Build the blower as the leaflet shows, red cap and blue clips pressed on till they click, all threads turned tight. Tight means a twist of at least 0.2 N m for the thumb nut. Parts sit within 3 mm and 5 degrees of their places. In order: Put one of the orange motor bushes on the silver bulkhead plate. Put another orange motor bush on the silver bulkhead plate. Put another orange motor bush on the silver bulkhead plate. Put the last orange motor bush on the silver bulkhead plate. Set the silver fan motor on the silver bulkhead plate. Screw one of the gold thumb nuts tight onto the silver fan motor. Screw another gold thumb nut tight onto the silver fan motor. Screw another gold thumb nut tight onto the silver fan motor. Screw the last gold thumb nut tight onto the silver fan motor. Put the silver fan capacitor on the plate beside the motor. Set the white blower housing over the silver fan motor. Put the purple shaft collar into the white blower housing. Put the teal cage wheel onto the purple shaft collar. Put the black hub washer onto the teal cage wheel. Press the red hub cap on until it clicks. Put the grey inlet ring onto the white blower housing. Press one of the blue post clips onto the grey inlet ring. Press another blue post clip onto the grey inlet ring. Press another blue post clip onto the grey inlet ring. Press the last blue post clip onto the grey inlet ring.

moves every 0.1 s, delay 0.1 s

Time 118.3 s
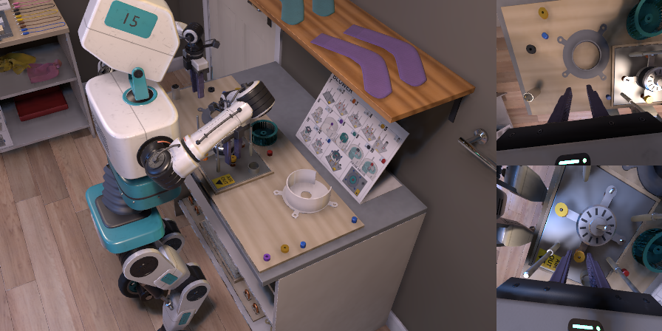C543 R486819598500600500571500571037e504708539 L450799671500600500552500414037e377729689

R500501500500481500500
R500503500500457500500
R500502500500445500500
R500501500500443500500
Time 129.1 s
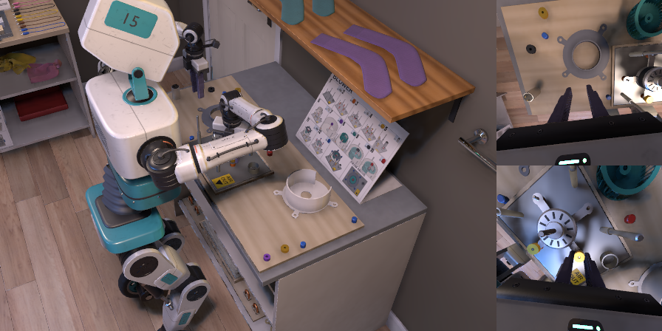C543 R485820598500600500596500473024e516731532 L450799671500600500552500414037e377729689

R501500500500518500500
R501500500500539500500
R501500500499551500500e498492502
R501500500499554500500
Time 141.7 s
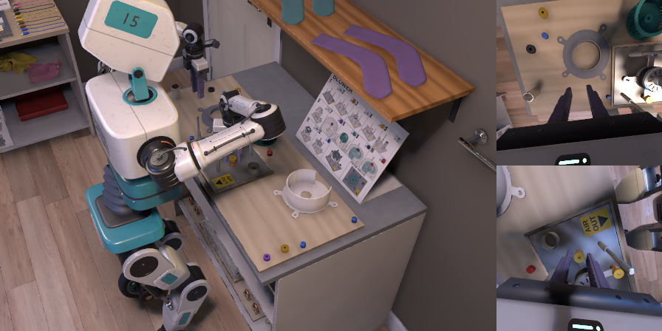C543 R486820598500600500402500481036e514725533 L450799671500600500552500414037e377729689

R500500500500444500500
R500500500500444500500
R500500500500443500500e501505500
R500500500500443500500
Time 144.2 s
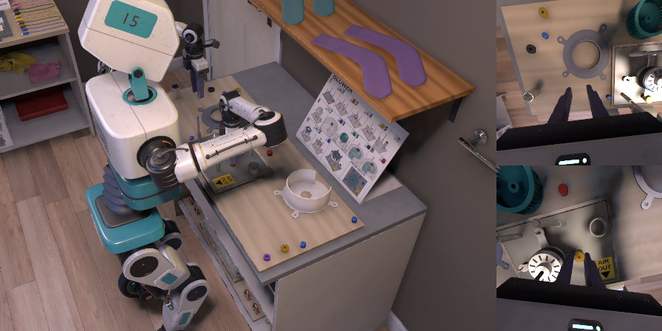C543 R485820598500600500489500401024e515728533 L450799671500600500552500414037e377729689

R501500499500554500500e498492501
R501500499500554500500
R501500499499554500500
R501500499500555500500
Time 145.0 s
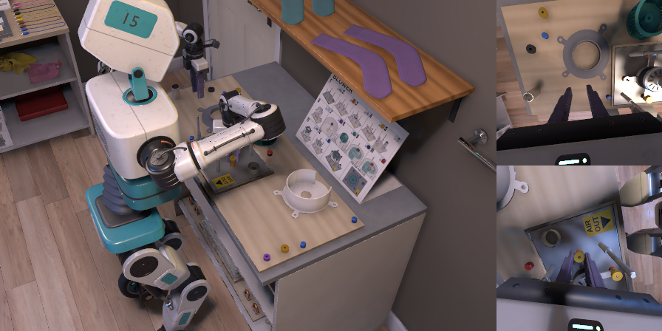C543 R486820598500600500401500516024e513723534 L450799671500600500552500414037e377729689

R500500499500554501500e496490502
R500500499500554501500
R500500499500554500500
R500500499500553500500
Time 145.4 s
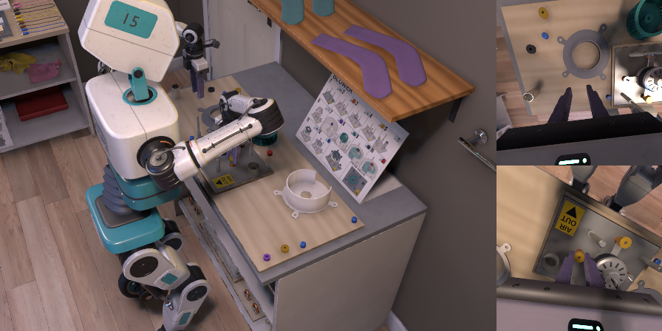C543 R486820598500600500444500583024e511719535 L450799671500600500552500414037e377729689

R500500499500553501500
R500500499500553501500
R500500499500547500500
R500500499500538500500e494490504
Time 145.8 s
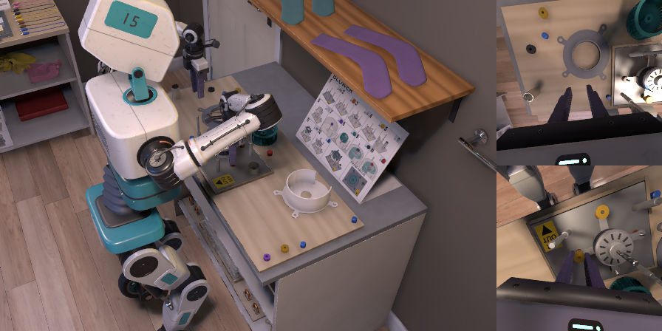C543 R486820598500600500516500599024e509716536 L450799671500600500552500414037e377729689

R500500499500529500500
R500500499499521500500
R500500500499513500500
hold
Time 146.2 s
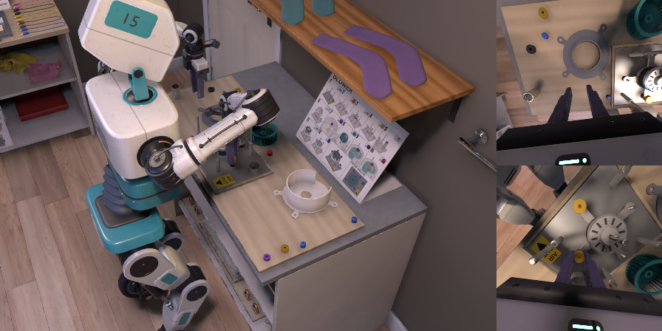C543 R486820598500600500545500589025e508713538 L450799671500600500552500414037e377729689

hold
R500500500500502500522
hold
hold
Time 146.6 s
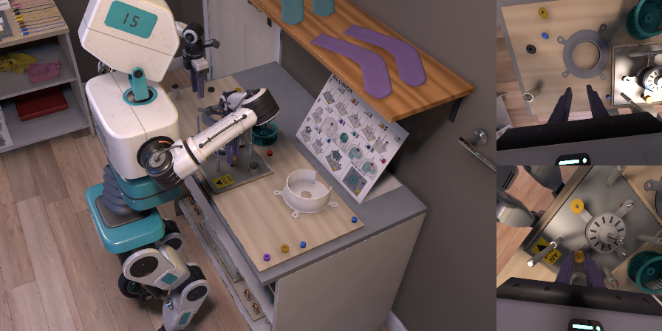C543 R486820598500600500547500588025e508713538 L450799671500600500551500414037e377729689

hold
R500499500
R500491500
R500481500
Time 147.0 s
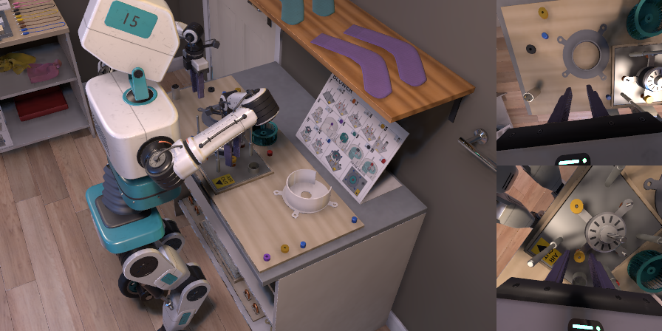C543 R486819598500600500548500588047e508712537 L450799671500600500552500414037e377729689

R500468500
R500457500
R500450500
R500448499500499501500
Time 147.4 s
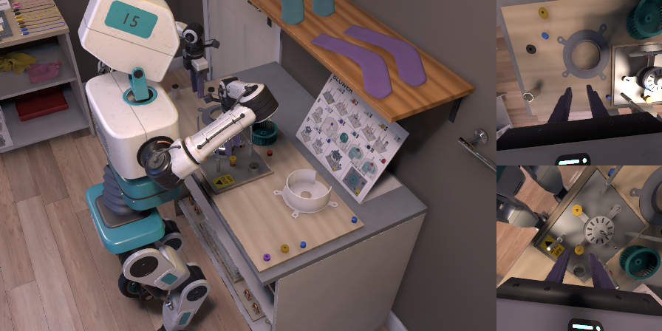C543 R486804598500600500548500588047e507707533 L450799671500600500552500414037e377729689

R504456490500495501500
R509469479500490500500
R514488468499486500500
R518504462499483500500
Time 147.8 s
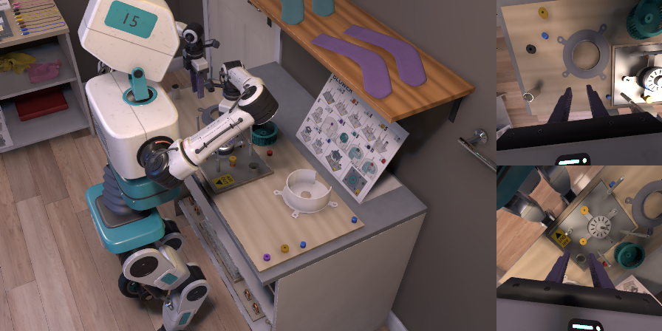C543 R489787589500600500535500594047e507700519 L450799671500600500552500414037e377729689

R519513459500482500500
R519514458500481500500
R518514458499481500500e506513458
R518514458499482500500e503514457
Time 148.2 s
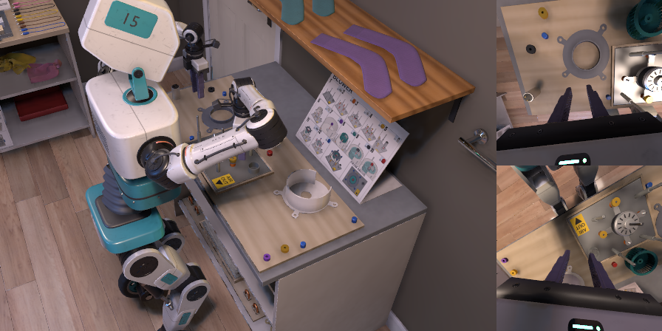C543 R497793571500600501507499600047e511706499 L450799671500600500551500414037e377729689

R519513459499482499500e501517457
R519513458499481499500e498519457
R519514458499481500500e494518456
R519514459500482500500e490519457
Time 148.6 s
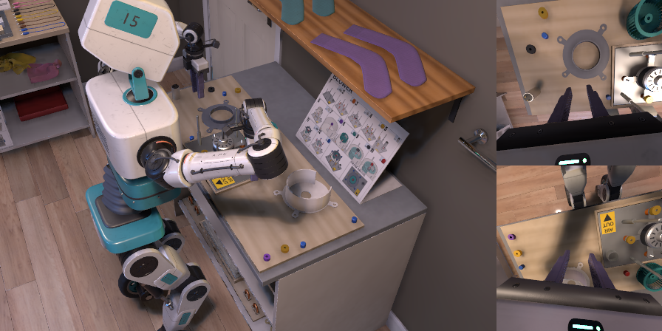C543 R506799553500600500479500598047e510714479 L450799671500600500552500414037e377729689

R519513459500482500500
R518513458499481500500
R518513458499481499500
R519513459499481499500
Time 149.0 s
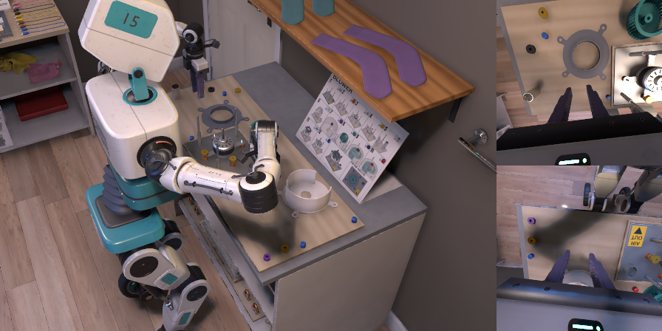C543 R514805535500600501453499588047e504725461 L450799671500600500552500414037e377729689

R519514459499481500500
R519514458499481500500
R518514458500481499500
R518513459500482499500
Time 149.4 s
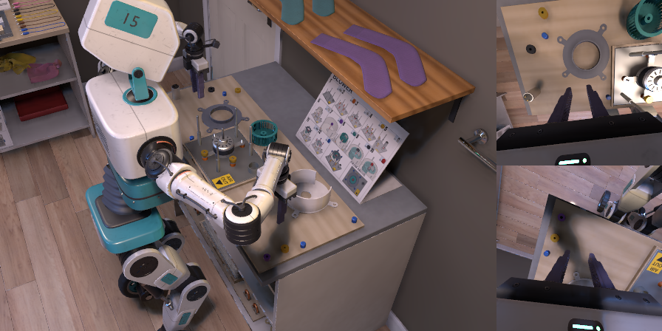C543 R522811516500600501430499571047e493736447 L450799671500600500552500414037e377729689

R517513463499483500500
R514513468499485500500
R510514478499490499500
R505513488499495499500
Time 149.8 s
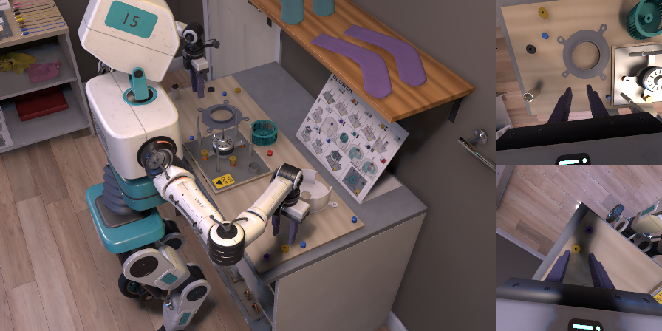C543 R528817503500600500416499555047e486742441 L450799671500600500552500414037e377729689

R503509496
R501504499500499500500
hold
hold
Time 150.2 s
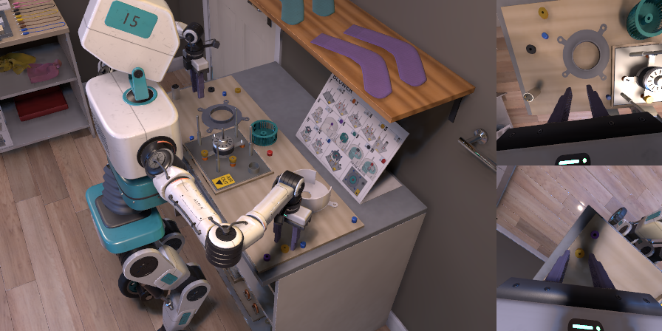C543 R529819501500600500415500553047e485743441 L450799671500600500552500414037e377729689

hold
R500502501500497500500
R500506501500494500500
R500512501500493500500
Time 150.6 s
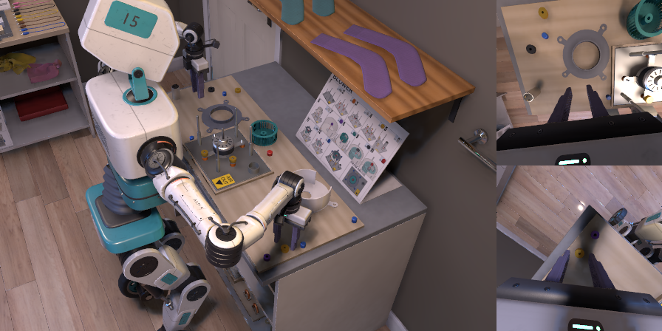C543 R529820502500600500413500549047e486743441 L450799671500600500552500414037e377729689

R499516501500493500500
R499516501
R500512500
R500507500
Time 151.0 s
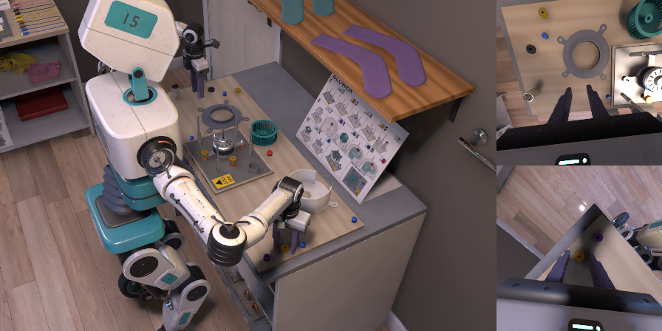C543 R529826502500600500410500543047e487742442 L450799671500600500552500414037e377729689

R500503500
hold
R500500500
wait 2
R500500500500500500460
R500500500500500500460
R500500500500500500460
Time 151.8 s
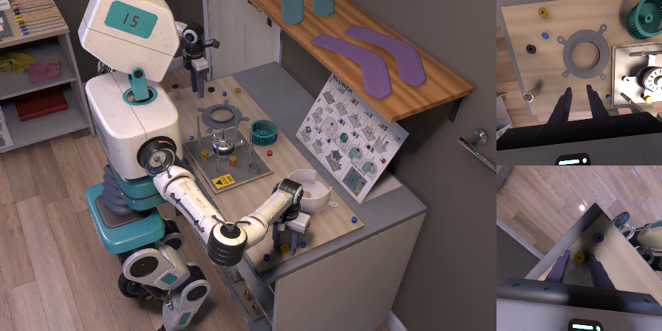C543 R529828502500600500410500544047e487742442 L450799671500600500552500414037e377729689

hold
R500500500500500500468
hold
R500495501500499500500
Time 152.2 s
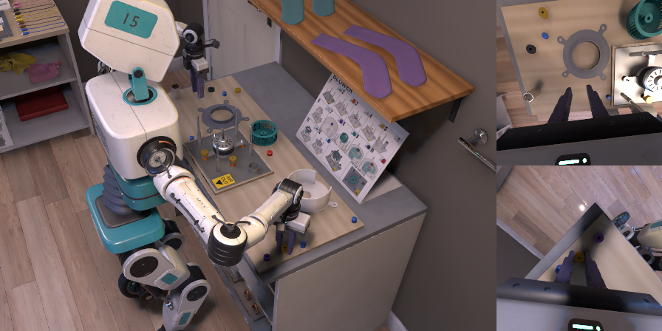C543 R529828502500600500410500544026e487742442 L450799671500600500552500414037e377729689

R499487503500498500500
R497481510500495500500
R495479520500490500500
R492480529500485500500
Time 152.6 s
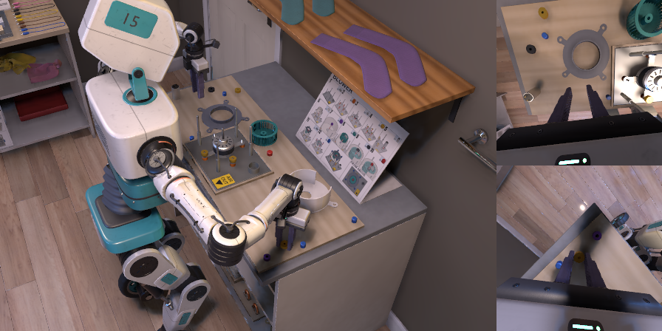C543 R528822505500600500408500538026e489741443 L450799671500600500552500414037e377729689

R491483534500483500500e521492516
R490486536500482500500e522491519
R489487536500482500500
R490486536500481500500
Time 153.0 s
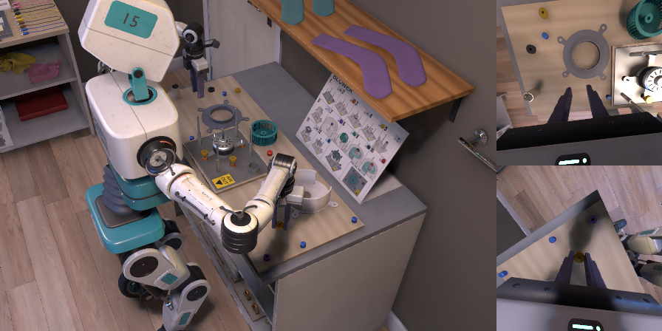C543 R524815518500600500401500516026e496738449 L450799671500600500552500414037e377729689

R490486535500481500500
R490487535501482501500
R490486536501482501500
R490486536501482500500
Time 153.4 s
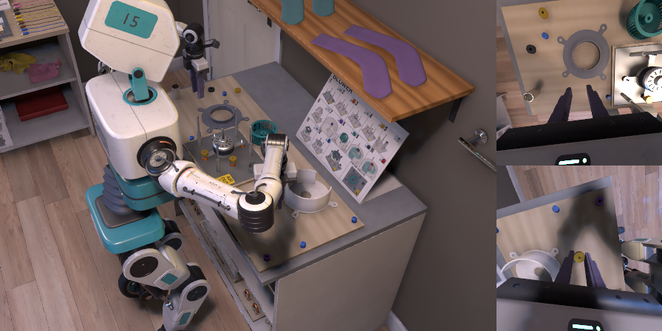C543 R519809535500600500401500485026e507731464 L450799671500600500552500414037e377729689

R490486536500482500500e516485532
R490487535500482500500e514484533
R491486535501482500500
R490486536501482500500
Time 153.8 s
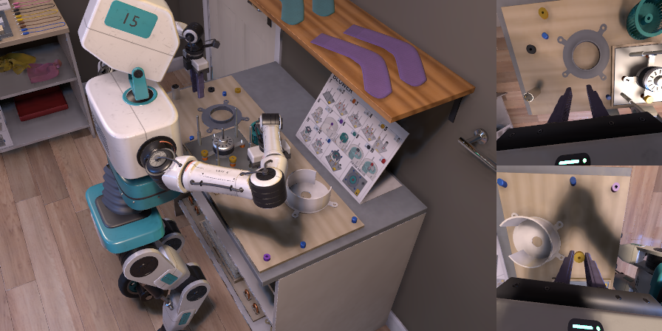C543 R515802551500600499409500458026e514725479 L450799671500600500552500414037e377729689

R490487536500482500500
R490487535500482500500
R490486535501482500500
R490486536501481500500e502490534
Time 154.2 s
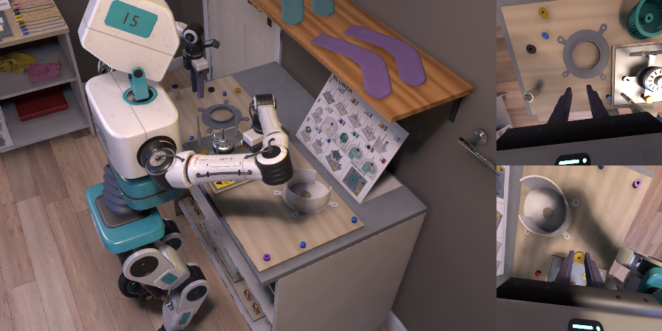C543 R510796567500600499424500435026e517721494 L450799671500600500552500414037e377729689

R490486536501481500500
R490486536500482500500
R490487535500482500500
R490487535501482500500
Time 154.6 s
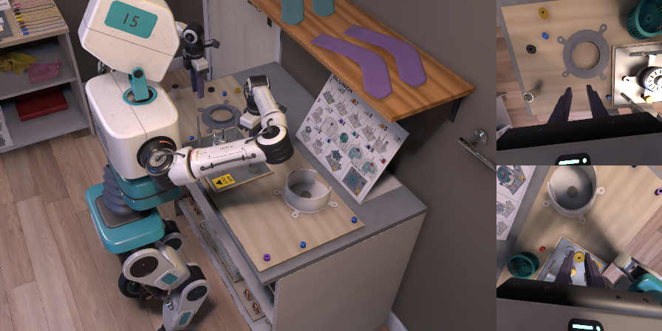C543 R506790582500600499446499416026e517718511 L450799671500600500552500414037e377729689

R490486535501482500500
R490487535500482500500
R490489536500482500500
R490493536501482500500
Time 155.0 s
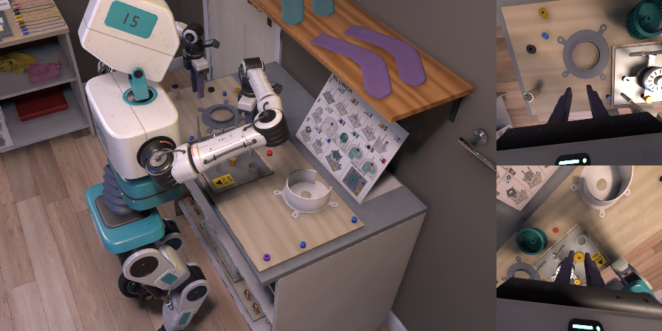C543 R501785598500600499471499404026e514717526 L450799671500600500552500414037e377729689

R490496535501482500500e488499533
R490499535501482500500
R490500536501482499500
R491510533501483499500
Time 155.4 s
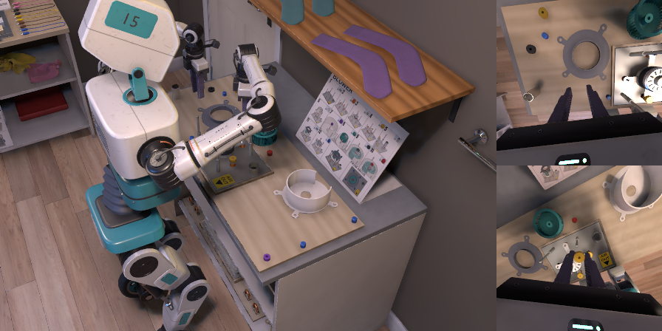C543 R497783613499600499498499400026e508718542 L450799671500600500552500414037e377729689

R493525527501486500500
R496539518501491500500
R498548509501496500500
R499548503
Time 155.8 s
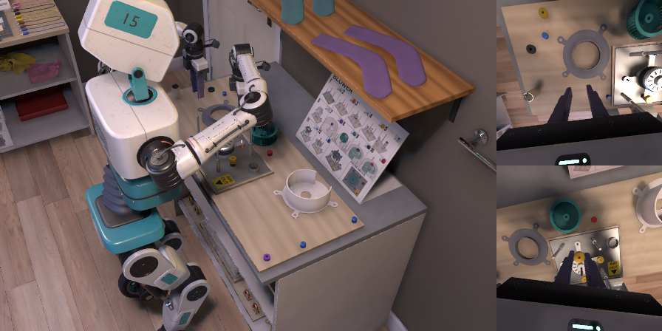C543 R494796624500600500516500401026e506727550 L450799671500600500551500414037e377729689

R500541501
R500530500
R500521500
R500512500500499500500
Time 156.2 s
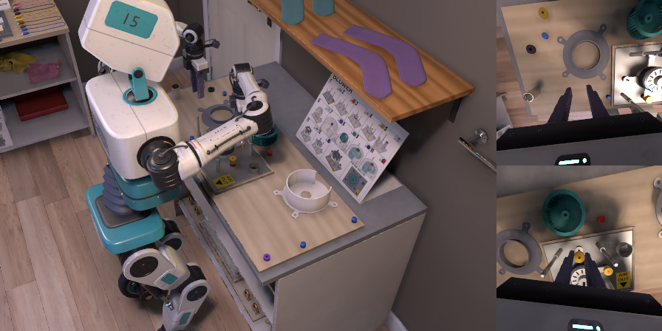C543 R494811624499600500517500401026e506734551 L450799671500600500551500414037e377729689

R500505500
hold
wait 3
R500501500
R500503500500500499500
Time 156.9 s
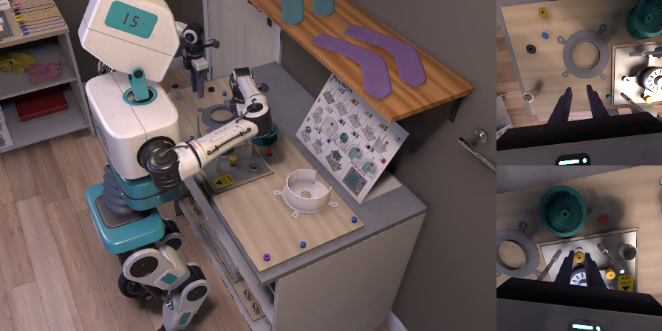C543 R494814624499600500518500402026e506735551 L450799671500600500552500414037e377729689

R500505500
R500505500
R500505500
R500505500
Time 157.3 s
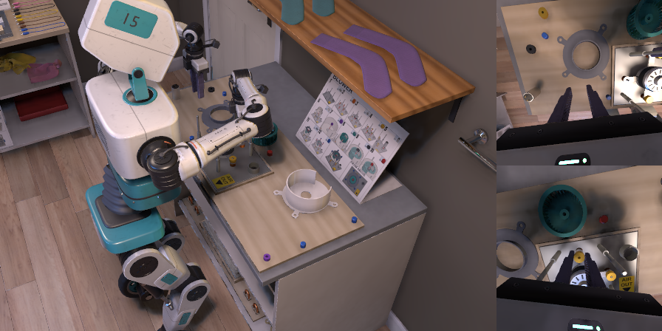C543 R494816624500600500518500402026e506736551 L450799671500600500552500414037e377729689

R500506500
R500506500
R500506500
R500504500
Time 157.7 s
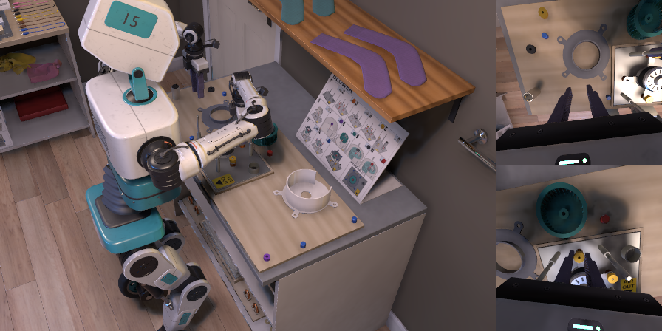C543 R494819624500600500518500402026e506738551 L450799671500600500552500414037e377729689

R500503500
hold
hold
R500503500500522500500
R500503500500544500500e499495500
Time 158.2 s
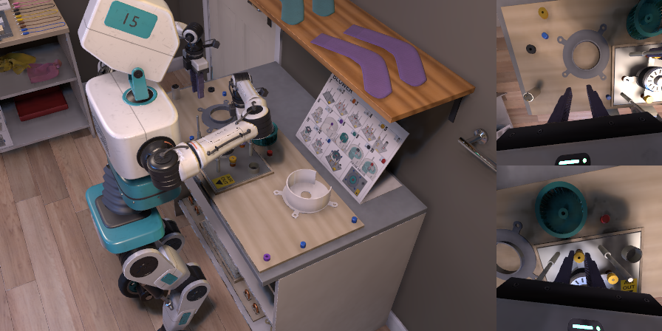C543 R494819624500600500505500400026e506738552 L450799671500600500552500414037e377729689

R500503500500552500500
R500503500500553500500
R500503500500554500500
R500503500500553500500
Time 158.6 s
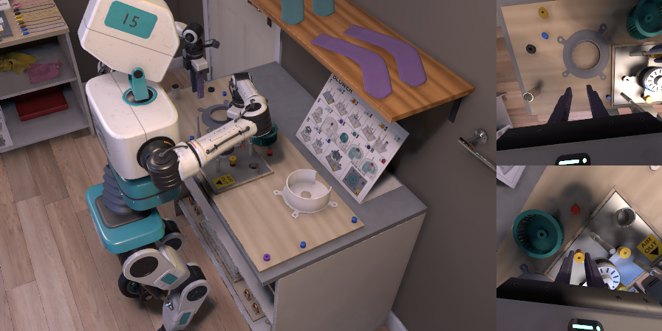C543 R494819624500600500433500426026e506735552 L450799671500600500552500414037e377729689

R500503500500553500500
R500503500500553500500
R501503500500553500500
R501503500500553500500
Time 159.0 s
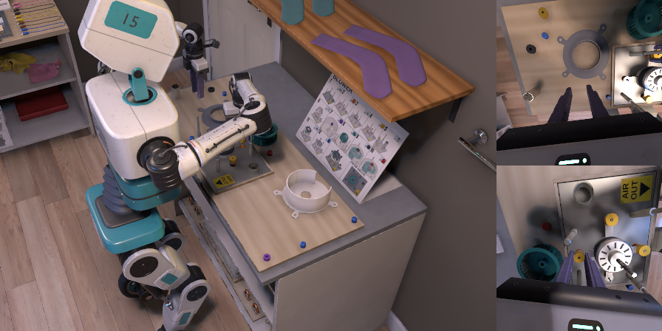C543 R494819624500600500400500496026e505734552 L450799671500600500552500414037e377729689

R501503500500553500500e498494502
R501503500500553500500
R501503500500553500500
R501503500500554500500
